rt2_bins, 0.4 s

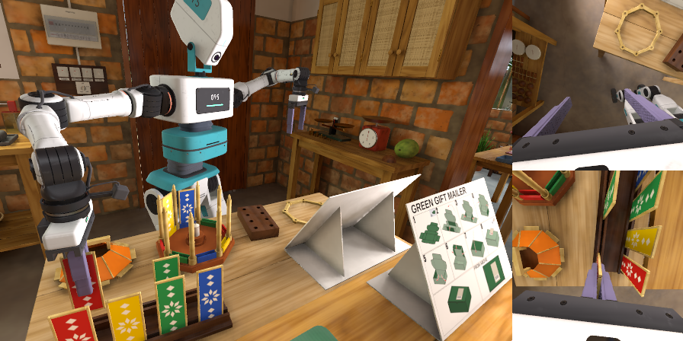R 367 -643 122, 0 0 -100, 81 -58 0, 4. L 350 375 300, 0 0 -100, 0 -100 0, 128. Base. Camera 849 -808 538, -48 80 -35, 84 53 6

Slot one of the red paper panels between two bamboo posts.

0 117 164 159 128 128 76 254 128 128 128 128 128 128 0 128 128 128
